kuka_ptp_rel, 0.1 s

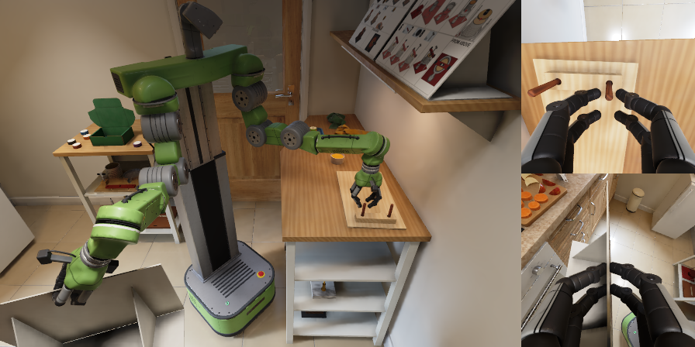R joints 37 14 87 15 77 143 -90, 362 -625 1123, -44 -53 -72, -87 45 20, 0, tips 18 -6 145, 18 8 145, -18 8 146, -18 -5 146. L joints 12 16 71 16 46 -129 74, 593 304 947, 0 0 -100, -76 -65 0, 20, tips 19 18 146, 18 -18 147, -18 -18 147, -18 18 146. Torso joints 716. Base. Camera 947 -553 1662, -62 56 -55, 70 72 -5

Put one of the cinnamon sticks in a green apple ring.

L: GRIP(14.9)
L: SET_thumb({thumb_x 0.0, thumb_y -2.1, thumb_z 0.0})
L: SET_index({index_x 0.0, index_y 2.5, index_z 0.0})
L: SET_middle({middle_x 0.0, middle_y 2.4, middle_z 0.0})
L: SET_ring({ring_x 0.0, ring_y -2.7, ring_z -0.1})
